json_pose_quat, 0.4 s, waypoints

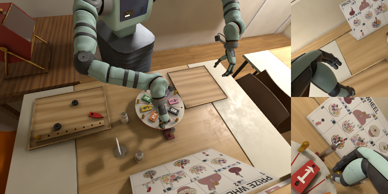R 635 -227 96, 4 -5 -100, 94 -33 6, 4, tips 13 29 104, 17 44 105, 3 48 106. L 622 193 192, -7 -29 -96, -97 26 -1, 57, tips 13 -4 104, 18 -74 105, 4 -74 105. Base. Camera 765 -479 706, -40 39 -83, 62 78 7
{"right": {"position": [0.635, -0.227, 0.096], "rotation": [0.033, 0.815, 0.579, 0.001], "gripper": 0.004, "thumb": [0.013, 0.029, 0.104], "index": [0.017, 0.044, 0.105], "middle": [0.003, 0.048, 0.106]}, "left": {"position": [0.622, 0.193, 0.192], "rotation": [0.117, 0.602, -0.784, 0.093], "gripper": 0.057, "thumb": [0.013, -0.004, 0.104], "index": [0.018, -0.074, 0.105], "middle": [0.004, -0.074, 0.105]}, "base": [0.000, 0.000, 0.000]}

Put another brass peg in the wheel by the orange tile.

{"right": {"position": [0.635, -0.227, 0.084], "gripper": 0.000, "thumb": [0.012, 0.037, 0.101], "index": [0.017, 0.042, 0.104], "middle": [0.004, 0.040, 0.103]}, "left": {"gripper": 0.058}}
